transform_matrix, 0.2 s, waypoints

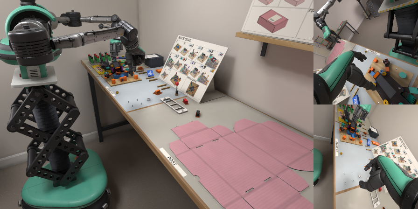R 390 -328 182, 1 1 -100, 58 82 1, 24, tips 15 19 124, 15 72 125, 6 43 74, -10 40 66, -21 39 59. L 428 67 156, 2 -4 -100, 47 88 -2, 90, tips 15 5 125, 24 -99 125, 6 -99 126, -10 -40 66, -22 -39 59. Base. Camera 62 -1199 494, 41 79 -47, 89 -46 -1
right matrix: -0.816 0.577 0.007 0.390 0.577 0.816 0.005 -0.328 -0.002 0.008 -1.000 0.182; gripper: 0.024; thumb: 0.015 0.019 0.124; index: 0.015 0.072 0.125; middle: 0.006 0.043 0.074; ring: -0.010 0.040 0.066; little: -0.021 0.039 0.059
left matrix: -0.882 0.470 0.023 0.428 0.469 0.882 -0.038 0.067 -0.038 -0.023 -0.999 0.156; gripper: 0.090; thumb: 0.015 0.005 0.125; index: 0.024 -0.099 0.125; middle: 0.006 -0.099 0.126; ring: -0.010 -0.040 0.066; little: -0.022 -0.039 0.059
base: 0.000 0.000 0.000

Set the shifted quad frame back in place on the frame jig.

right matrix: -0.885 0.466 0.006 0.400 0.466 0.885 0.006 -0.272 -0.002 0.008 -1.000 0.176; gripper: 0.025; thumb: 0.015 0.019 0.125; index: 0.015 0.075 0.125; middle: 0.006 0.043 0.075; ring: -0.010 0.040 0.067; little: -0.020 0.039 0.060
left matrix: -0.985 0.167 0.043 0.431 0.165 0.986 -0.036 0.077 -0.049 -0.028 -0.998 0.157; index: 0.024 -0.099 0.126; ring: -0.010 -0.040 0.067; little: -0.021 -0.039 0.059
